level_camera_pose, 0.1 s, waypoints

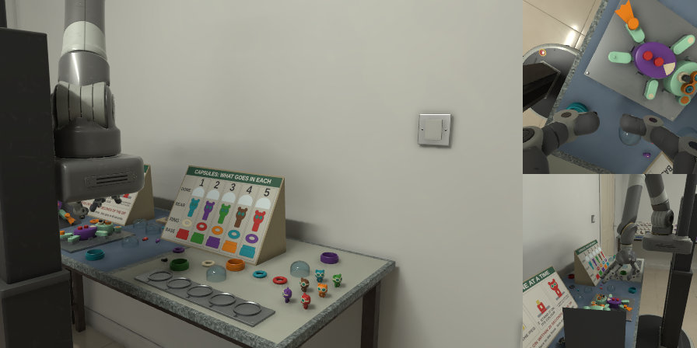R -540 320 1293, -1 100 1, 20 -1 98, 23, tips 0 -24 158, 30 125 157, 0 22 160, -30 124 157. Base. Camera 441, 0 15 99, 100 -1 0
R365580573499600501520499598023t500500500i500500500m500500500r500500500 B500500500

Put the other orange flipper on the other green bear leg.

R381573573499600501541500591023i500500501 B501500500
